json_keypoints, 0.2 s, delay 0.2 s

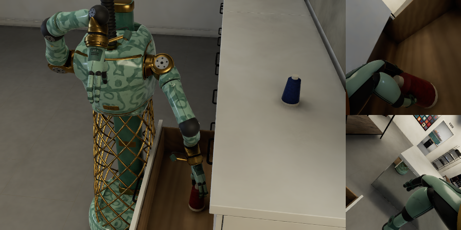R 388 62 1077, 0 0 -100, 100 0 0, 81, tips 13 -10 103, 18 89 104, 3 90 105. L 173 339 501, 0 0 -100, -83 -56 0, 40, tips 13 -13 104, 17 -66 105, 3 -65 105. Camera 1272 376 1631, -81 -10 -57, -13 99 1
{"right": {"points": [388.2, 62.2, 1196.9, 337.6, 62.0, 1077.0, 438.2, 62.1, 1076.8], "thumb": [12.6, -10.3, 103.3], "index": [17.8, 89.0, 104.3], "middle": [3.4, 89.6, 105.3]}, "left": {"points": [173.4, 339.3, 621.2, 148.7, 322.9, 501.2, 198.3, 356.1, 501.3], "thumb": [12.7, -13.0, 104.3], "index": [17.3, -65.9, 105.3], "middle": [3.0, -64.7, 105.4]}}

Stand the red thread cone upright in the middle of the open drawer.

{"right": {"points": [387.7, 62.2, 1197.0, 337.3, 62.1, 1077.1, 437.9, 62.3, 1077.0]}, "left": {"points": [173.6, 339.6, 610.8, 154.9, 327.3, 490.7, 192.4, 352.4, 490.8], "thumb": [13.9, -32.1, 100.3], "index": [16.9, -52.6, 103.2], "middle": [3.4, -57.7, 103.4]}}
